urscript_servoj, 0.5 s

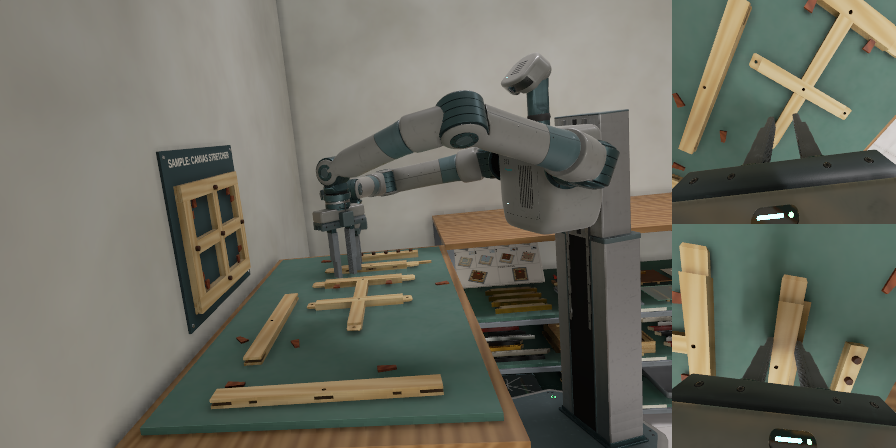R joints 79 47 -80 106 83 -94 76, 591 -261 877, 0 1 -100, -30 -96 -1, 39. L joints 113 19 -123 76 -62 73 157, 709 131 974, 0 0 -100, -94 -35 0, 33. Torso joints 657. Base. Camera 927 1334 1314, -17 -97 -17, -97 19 -12
servoj([1.3775, 0.8206, -1.3883, 1.8546, 1.4525, -1.6372, 1.3180]) # right
rq_move(177) # right
servoj([1.9773, 0.3236, -2.1456, 1.3314, -1.0767, 1.2676, 2.7432]) # left
rq_move(189) # left
set_torso([0.657])
set_base([0.000, 0.000, 0.0000])

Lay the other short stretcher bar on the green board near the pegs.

servoj([1.3766, 0.8205, -1.3873, 1.8529, 1.4536, -1.6363, 1.3162]) # right
rq_move(147) # right
set_base([0.000, 0.000, -0.0001])
